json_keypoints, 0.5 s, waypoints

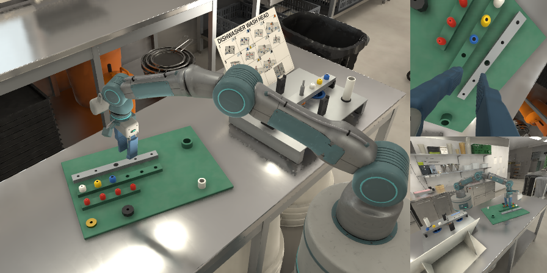R 613 511 104, 10 3 -99, 94 33 10, 33. Base. Camera -457 710 1041, 70 -32 -64, -42 -91 1
{"arm": {"points": [600.9, 507.5, 223.2, 588.1, 502.1, 101.1, 637.9, 519.6, 106.6]}, "base": [0.0, 0.0, 0.000]}

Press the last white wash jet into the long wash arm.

{"arm": {"points": [601.3, 505.5, 223.7, 588.7, 500.2, 101.6, 638.4, 517.7, 107.2]}, "base": [-7.9, 32.9, 0.000]}
